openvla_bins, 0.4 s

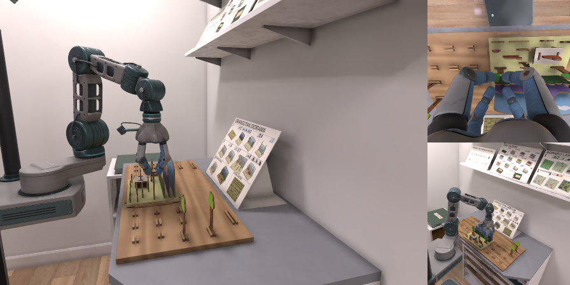R -205 89 909, -1 98 19, 50 -16 85, 28, tips 0 -23 157, 23 0 157, 0 23 157, -23 0 158. Base. Camera 410, 1 -98 -20

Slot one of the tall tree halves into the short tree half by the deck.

153 108 79 128 127 127 45 128 128 128 128 128 128 128 128 128 128 128 128 128 128 128
